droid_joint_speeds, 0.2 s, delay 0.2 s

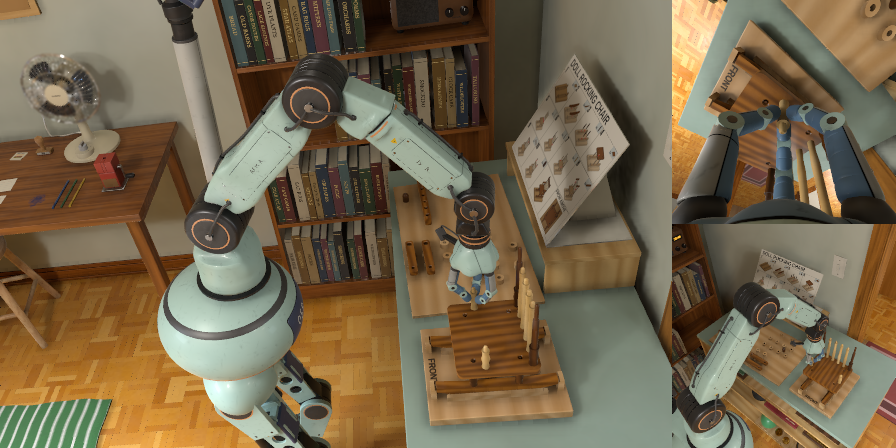R joints 10 33 100 0 44 -20, 498 -91 167, -2 -1 -100, 98 18 -2, 9, tips 0 -13 146, 10 6 146, -11 6 146. Torso joints 320. Base. Camera 379 -1042 1165, -11 77 -63, 99 2 -15

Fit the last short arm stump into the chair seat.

[0.00, 0.00, 0.00, 0.00, 0.00, 0.00, 0.92, 0.000, -0.070, 0.030, 0.085, 0.046, 0.049, -0.082, 0.045, 0.043, 0.000, 0.000, 0.000, 0.00]
